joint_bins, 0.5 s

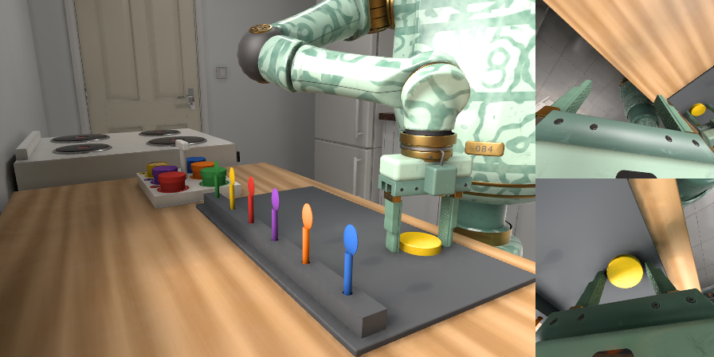R joints 74 23 -98 107 95 -96 74, 372 -58 20, 0 0 -100, -68 74 0, 70. L joints 77 52 -66 104 126 -126 93, 470 279 187, 0 0 -100, 0 -100 0, 110. Torso joints 370. Base. Camera 906 28 234, -82 -52 -24, -53 85 -2

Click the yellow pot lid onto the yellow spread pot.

128 127 128 128 128 127 129 108 128 128 128 128 128 128 128 255 128 128 128 128
